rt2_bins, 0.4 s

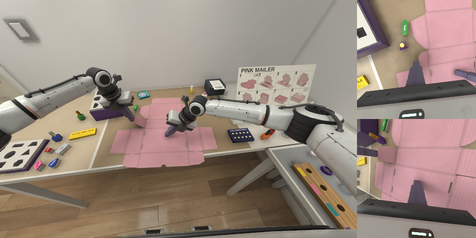R 516 34 817, 15 50 -85, 4 -86 -50, 0. L 595 221 860, 14 -14 -98, -2 -99 14, 0. Base. Head -3 47. Camera 146 -4 1321, 68 -4 -73, -5 -100 0

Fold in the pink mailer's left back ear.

0 128 128 128 128 128 128 255 128 83 130 125 128 128 255 128 128 128 128 128
